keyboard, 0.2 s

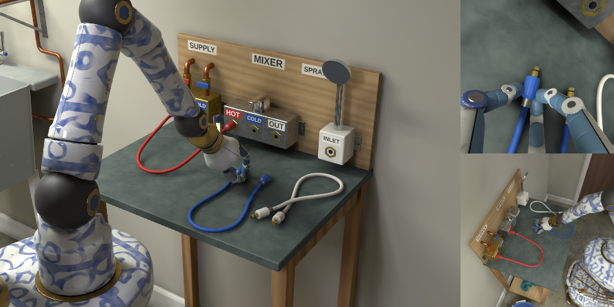R 24 746 1348, 45 77 46, 80 -11 -59, 11, tips 0 -29 146, 6 2 148, -6 2 147. Base. Camera 763, 0 46 89, 100 1 0

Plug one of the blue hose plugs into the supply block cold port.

> z17 thumb 0 17 -10 index -18 -10 -21 middle 18 -10 -21
